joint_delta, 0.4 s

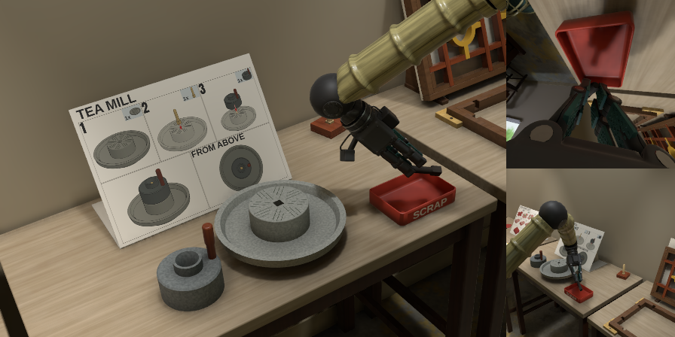R joints 140 25 23 104 -58 -92 -15, 650 -354 106, -39 -54 -74, 81 -58 0, 14. Torso joints 466. Camera -41 592 858, 66 -52 -54, -66 -74 -9

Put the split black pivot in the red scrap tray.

R487497496499496515505486
